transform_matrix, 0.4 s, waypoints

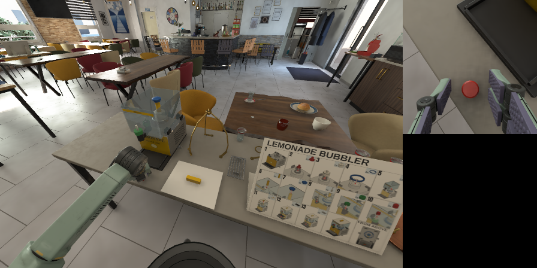R 655 205 39, 44 21 -88, 43 -90 0, 49. Base. Camera 241 -14 578, 77 -13 -62, -16 -99 0
matrix: 0.790 0.431 0.436 0.655 0.377 -0.902 0.210 0.205 0.484 -0.001 -0.875 0.039; gripper: 0.049
base: 0.000 0.000 0.000

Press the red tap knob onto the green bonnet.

matrix: 0.790 0.430 0.437 0.655 0.376 -0.903 0.209 0.205 0.484 -0.001 -0.875 0.028
